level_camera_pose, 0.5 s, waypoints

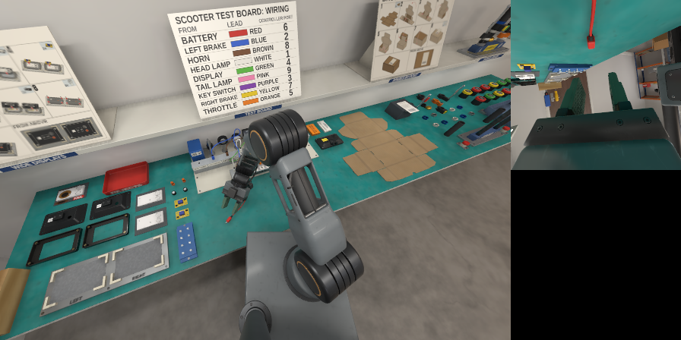R -105 671 279, -36 65 -67, 88 0 -47, 40. Base. Head 0 55. Camera 1559, 0 82 57, 100 0 0
R474668320464565433588500453040 B500500500 E500500

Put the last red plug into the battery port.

R471676316453558433582501443040 E499500
